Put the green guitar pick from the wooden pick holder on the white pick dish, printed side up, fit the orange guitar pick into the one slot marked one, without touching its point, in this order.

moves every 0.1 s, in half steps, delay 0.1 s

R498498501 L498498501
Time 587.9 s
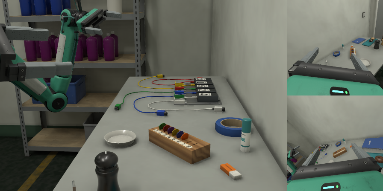C516 R465518388582511556549538422110e346554319 L473517553579509440442543431110e400601590

R499500505
R504504514497500499500
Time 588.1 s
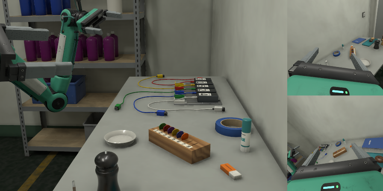C516 R465519388582511556549538421110e346554319 L473517553579509440442543431110e400600590

R510512529494498501500
R518520545490498503500
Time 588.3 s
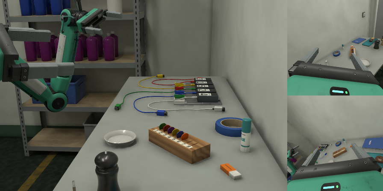C516 R466519390582512556549537421110e347554319 L473517553579509440442543431110e400600590

R526528562489498505500
R531536575487496506500
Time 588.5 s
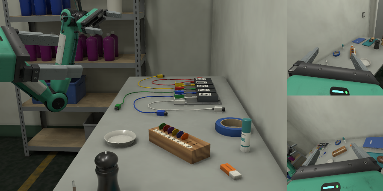C516 R469522395581515557549535420110e352556320 L473517553579509440442543431110e400600590

R535540581484496505500
R536542583483496506500
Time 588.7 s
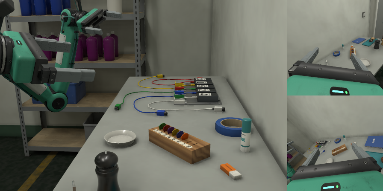C516 R473527404580520557550532419110e362560323 L473517553579509440442543431110e400600590

R535542584484496508500
R535542581485496507460
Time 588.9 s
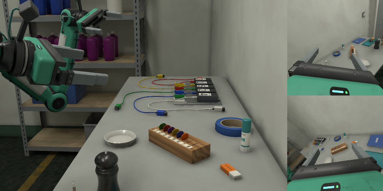C516 R477532413578526557550528418110e372565328 L473517553579509440442543431110e400600590

R535544581484496505460
R535544581484496505460
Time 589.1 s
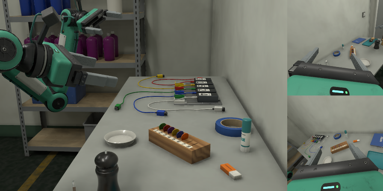C516 R482537422577531556551524417085e382568333 L473517553579509440442543431110e400600590

R536546579483496506460
R536546579483496506460
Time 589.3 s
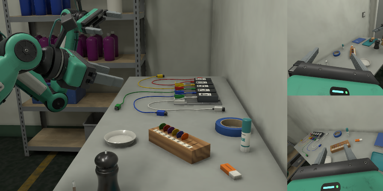C516 R486542431575536555552520417047e390571340 L473517553579509440442543431110e400600591

R536546579485496507474
R535548577485496507500
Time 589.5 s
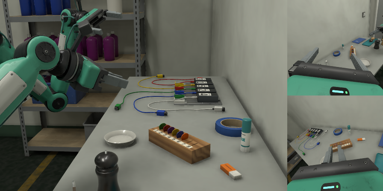C516 R491547439573541554553516417011e398572347 L473517553579509440442543431110e400600591

R537550576484496505500
R537552573484496505500e554498561
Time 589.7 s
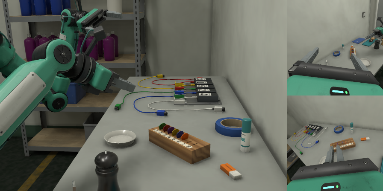C516 R495553448571547553554512417010e405573354 L473517553579509440442543431110e400600591

R535552570485496507500e548496560
R535552565485496507500
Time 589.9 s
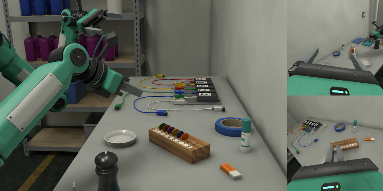C516 R500559456569551551555509417010e411573360 L473518553579509440442543431110e400600591

R531550558486496504500
R527548549488498503500
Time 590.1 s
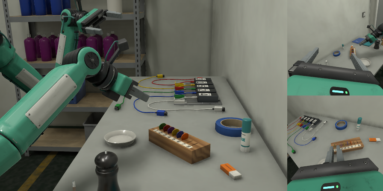C516 R504565463567556549556505417010e416573367 L473518553579509440442543431110e400600591

R523544538490498503500
R520540530490498503500
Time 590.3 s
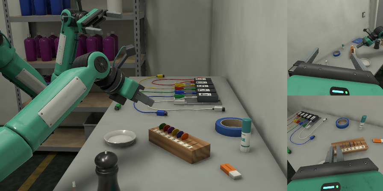C516 R507571469566559547557502418010e419574373 L473518553579509440442543431110e400600590

R517532520494498501500
R511526514
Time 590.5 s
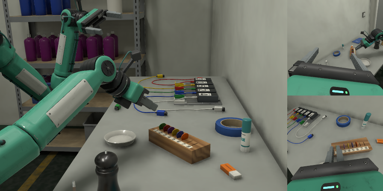C516 R509575472565561545557500418010e421574377 L473518553579509440442543431110e400600590

R507520508498500501500
R503512505
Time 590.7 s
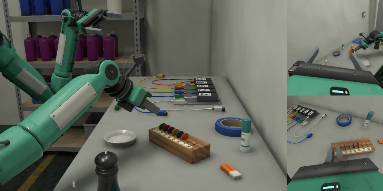C516 R511578473564562545558500418010e421574379 L473518553579509440442543431110e400600590

R501504502
hold
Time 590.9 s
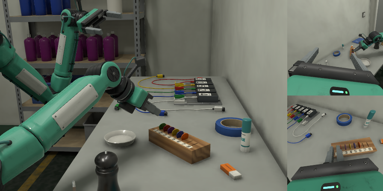C516 R511579474564562545558500418010e422575380 L473518553579509440442543431110e400600590

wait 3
R496496498
R495496496
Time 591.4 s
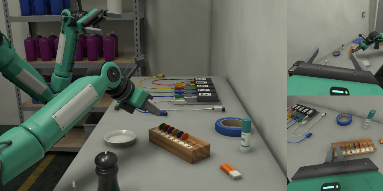C516 R511579474564562545558500418010e421575380 L473518553579509440442543431110e400600590

hold
hold
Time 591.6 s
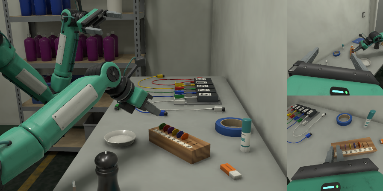C516 R511579473564562545558500418010e421575379 L473518553579509440442543431110e400600590

R500502500
R509520504502500499500
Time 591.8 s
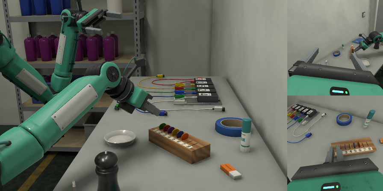C516 R511579473564562545558500418010e421575379 L473518553579509440442543431110e400600590

R516538507
R516544507
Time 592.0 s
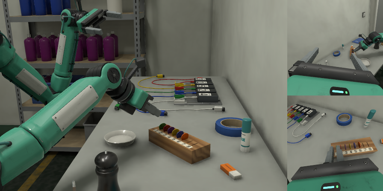C516 R512581474564562545558500418010e421576380 L473517553579509440442543431110e400600590

R511536507
R508522505
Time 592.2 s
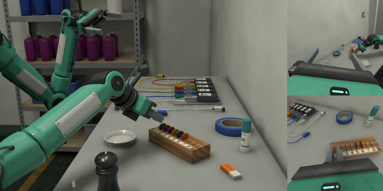C516 R514586475564562545558500418010e421577382 L473518553579509440442543431110e400600590

R505512504
hold
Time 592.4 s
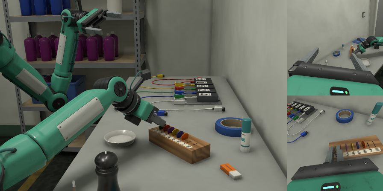C516 R515589476564562545558500418010e420578383 L473518553579509440442543431110e400600590

hold
R496498498500500500490
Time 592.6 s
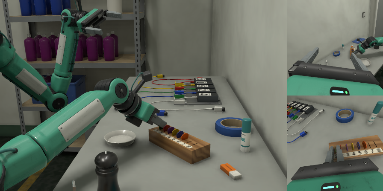C516 R516590476564562545558500418010e421579383 L473518553579509440442543431110e400600590

hold
hold
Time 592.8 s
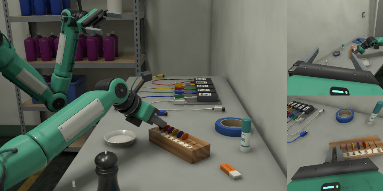C516 R516590476564562545558500418002e421579383 L473518553579509440442543431110e400600590

R499498498
hold
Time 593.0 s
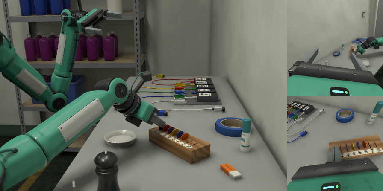C516 R515590476564562545558500418001e421579383 L473518553579509440442543431110e400600590

hold
R499492498
R499484498
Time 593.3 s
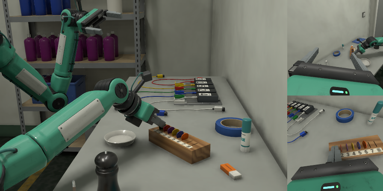C516 R516590476564562545558500418000e421579383 L473518553579509440442543431110e400600590

R499474498
R496466498502502499500
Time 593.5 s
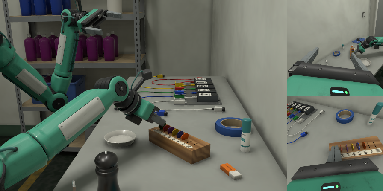C516 R516588476564562545558500418000e421578383 L473518553579509440442543431110e400600590

R492462498508506505500
R485464498512512512500
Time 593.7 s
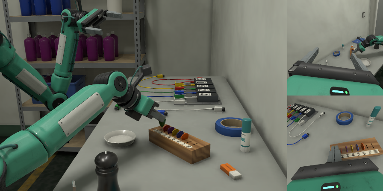C516 R515584476565561545557501418000e422577383 L473518553579509440442543431110e400600590

R476472498517516516500
R468480498520520518500
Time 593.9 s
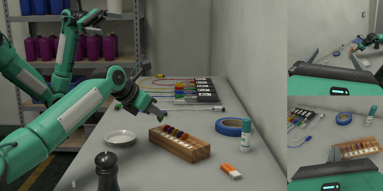C516 R514581476564562545552509415000e422577383 L473518553579509440442543431110e400600590

R466486497523522519500
R466488497523522519500
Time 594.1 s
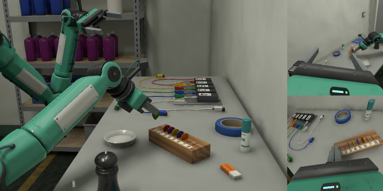C516 R510579476563563546544519412000e421578384 L473518553579509440442543431110e400600590

R464494498524522520500
R462496500524522520500
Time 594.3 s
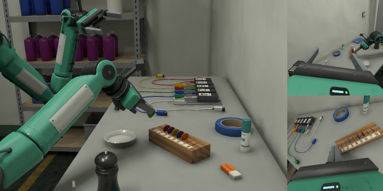C516 R506578476562563546535530411000e419581384 L473518553579509440442543431110e400600590

R462498500522522521500
R464500498521520520500
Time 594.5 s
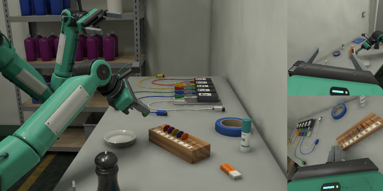C516 R502578476561564547525541412000e418584385 L473518553579509440442543431110e400600590

R464504498523520519500
R464508498524522520500
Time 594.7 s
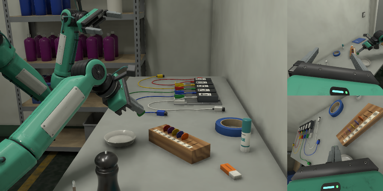C516 R499578476560565547515549414000e416587386 L473518553579509440442543431110e400600590

R464508498522522521500
R467510499521522520500
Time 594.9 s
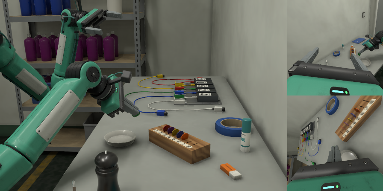C516 R495579476559565548503558419000e413591387 L473518553579509440442543431110e400600590

R467514499523522519500
R468516498524522520500
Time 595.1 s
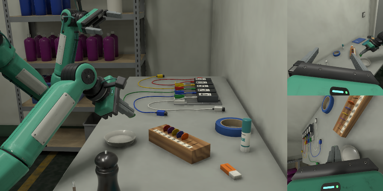C516 R491581476558565549492564424000e410594388 L473518553579509440442543431110e400600590

R471518499522522521500
R476522498522522521500
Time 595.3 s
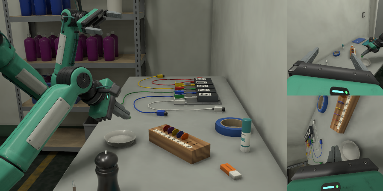C516 R488583476557565550481570431000e407598390 L473518553579509440442543431110e400600590

R478526499523522519500
R482528497523520519500
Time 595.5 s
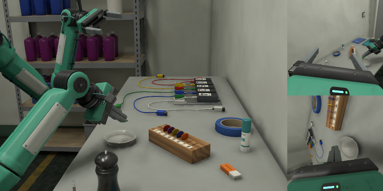C516 R486586476556565551469574440000e403602392 L473518553579509440442543431110e400600590

R487526498519518516500
R492524498516514514500
